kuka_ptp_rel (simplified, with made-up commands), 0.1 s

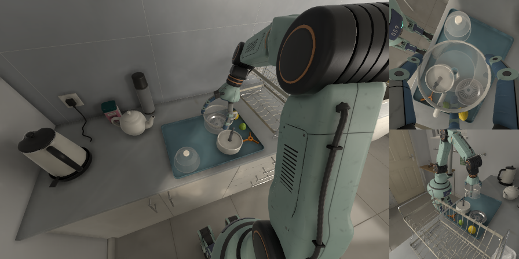R joints 18 19 93 20 76 -20, 436 -62 217, -15 35 -92, 98 -6 -18, 126, tips 0 -72 148, 61 35 148, -61 36 148. Torso joints 271. Base. Camera 45 185 675, 60 -21 -77, -33 -95 0

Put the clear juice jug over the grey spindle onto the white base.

PTP_REL {A1 1.69, A2 -0.22, A3 0.44, A4 -0.91, A5 0.16, A6 -2.46}
GRIP(111.6)
